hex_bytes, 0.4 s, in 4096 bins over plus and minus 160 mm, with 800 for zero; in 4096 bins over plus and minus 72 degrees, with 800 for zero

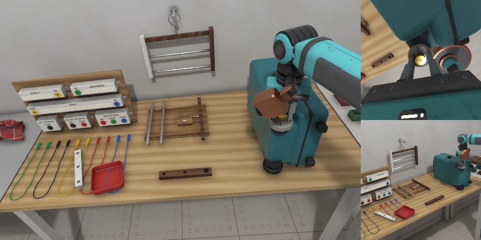R 245 527 581, 0 100 0, 96 0 -27, 33. Camera 1570, -8 66 75, 99 12 0

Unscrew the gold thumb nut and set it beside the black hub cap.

8017FF8027F97FCD06B36
